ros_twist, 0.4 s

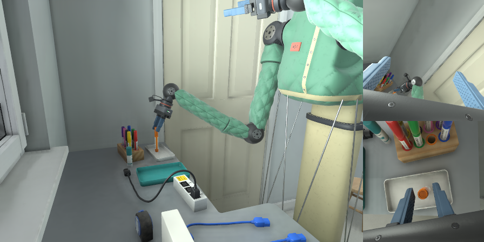R 751 -329 134, 43 6 -90, 14 -99 0, 32. L 579 78 660, 52 -85 -7, -78 -51 36, 110. Camera 1083 837 503, -36 -89 -26, -93 38 0

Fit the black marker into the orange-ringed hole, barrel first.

right_twist: {linear: {x: 0.016, y: 0.001, z: 0.100}, angular: {x: 0.00, y: 0.00, z: 0.00}}
right_gripper: {position: 0.032}
left_twist: {linear: {x: 0.000, y: 0.000, z: 0.000}, angular: {x: 0.00, y: 0.00, z: 0.00}}
left_gripper: {position: 0.110}
